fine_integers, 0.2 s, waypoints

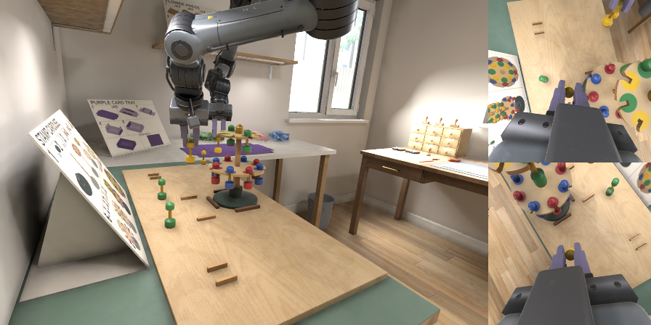R 232 -53 182, 21 48 -85, 92 -40 0, 19. L 393 108 201, -20 -48 -85, -92 40 0, 19. Base. Camera 633 807 335, -50 -83 -25, -86 50 6
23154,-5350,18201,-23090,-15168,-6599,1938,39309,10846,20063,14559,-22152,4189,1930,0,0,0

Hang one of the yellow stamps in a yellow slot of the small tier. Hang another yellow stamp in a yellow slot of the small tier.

21526,3309,22282,-23106,-15143,-6609,1,36051,17073,24041,14462,-22145,4160,0,2,4,0
